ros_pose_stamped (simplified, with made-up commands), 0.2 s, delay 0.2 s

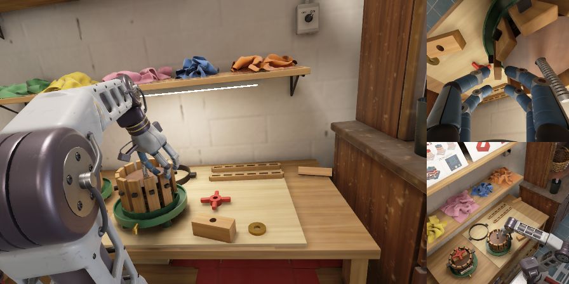R 586 2 177, 35 -19 -92, 50 86 1, 23, tips 18 -20 147, 18 19 147, -18 19 147, -18 -18 147. Base. Camera -54 -240 458, 94 14 -31, 11 -99 -11
pose: {position: {x: 0.5862, y: 0.0022, z: 0.1773}, orientation: {x: 0.256, y: 0.945, z: -0.046, w: 0.196}}
gripper: {position: 0.0228}
thumb: {thumb_x: 0.0183, thumb_y: -0.0198, thumb_z: 0.1465}
index: {index_x: 0.0184, index_y: 0.0191, index_z: 0.1466}
middle: {middle_x: -0.0184, middle_y: 0.0185, middle_z: 0.1466}
ring: {ring_x: -0.0184, ring_y: -0.0183, ring_z: 0.1466}
base: {forward: 0.0000, left: 0.0000, turn_left: 0.000}

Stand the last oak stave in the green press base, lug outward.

pose: {position: {x: 0.5861, y: 0.0022, z: 0.1982}, orientation: {x: 0.256, y: 0.945, z: -0.046, w: 0.196}}
gripper: {position: 0.0227}
thumb: {thumb_x: 0.0184, thumb_y: -0.0201, thumb_z: 0.1467}
index: {index_x: 0.0184, index_y: 0.0189, index_z: 0.1467}
middle: {middle_x: -0.0184, middle_y: 0.0181, middle_z: 0.1467}
ring: {ring_x: -0.0184, ring_y: -0.0185, ring_z: 0.1466}
